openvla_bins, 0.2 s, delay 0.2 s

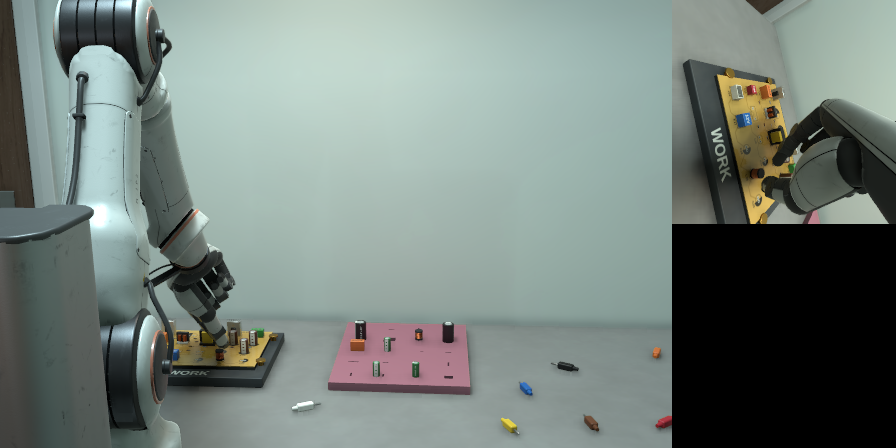R -210 193 1452, 43 79 43, -45 -22 87, 5, tips 30 46 177, 30 86 178, 8 57 91, -14 53 83, -30 54 77. Base. Camera 593, -3 -97 -23

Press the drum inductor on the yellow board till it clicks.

128 128 128 127 129 129 10 128 128 128 128 128 128 128 128 128 128 128 128 128 128 128 128 128 128
